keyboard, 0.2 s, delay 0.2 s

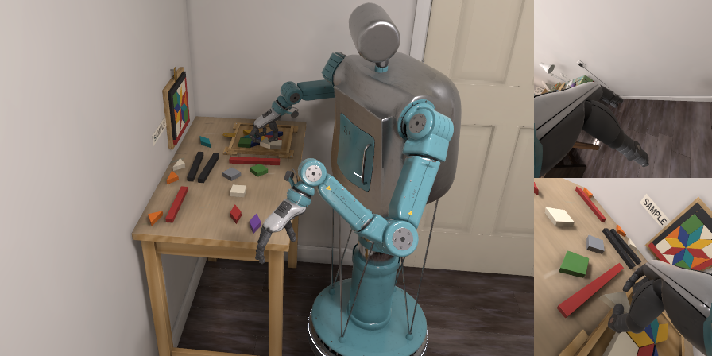R -16 991 1861, 0 100 -2, -99 -1 -12, 18, tips 17 24 107, 17 68 108, 6 44 63. L 21 904 1118, 0 100 0, 76 0 65, 96, tips 15 12 123, 21 -106 124, 4 -106 125. Base. Camera 1052, 0 53 85, 100 0 0

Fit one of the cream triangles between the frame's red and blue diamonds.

R> d17 f2 w34 e4 x15
